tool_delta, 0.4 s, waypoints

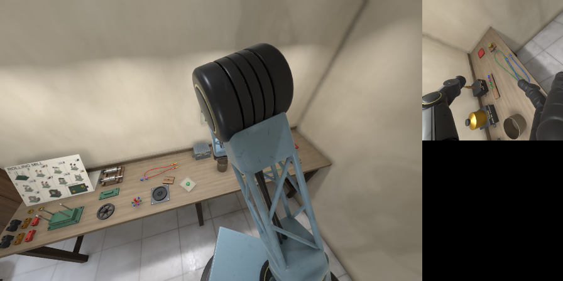R 247 665 543, 72 58 38, -18 69 -70, 113, tips 0 -71 176, 30 125 157, 0 66 178, -30 125 157. Base. Head 15 45. Camera 1828, 0 71 71, 100 0 0

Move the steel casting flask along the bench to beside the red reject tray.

R460541480486477538491t500504500i500499500m500492500r500499500 B500500500
